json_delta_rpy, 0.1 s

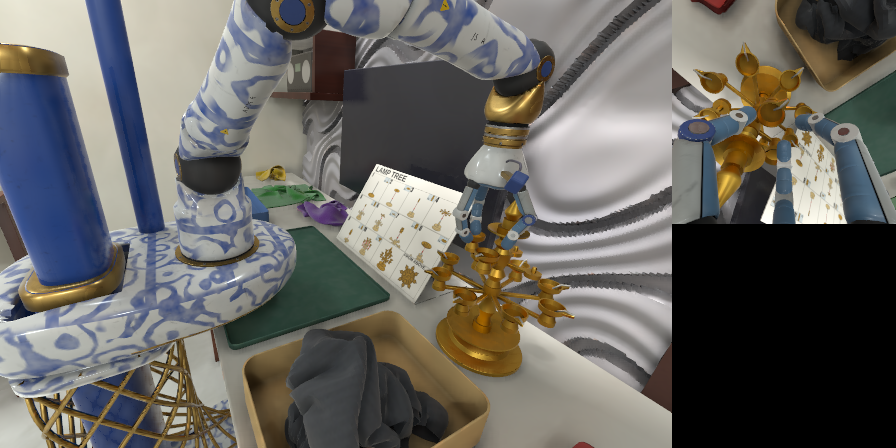R 450 -297 1049, 1 2 -100, -35 94 2, 44, tips 0 -44 147, 20 12 147, -20 11 147. Base. Camera -2 -592 1255, 45 80 -39, 88 -48 4

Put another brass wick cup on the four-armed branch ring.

{"arm": {"position": {"x": -7.3, "y": 17.6, "z": 0.3}, "rotation": {"roll": -0.4, "pitch": 0.0, "yaw": -3.2}}}
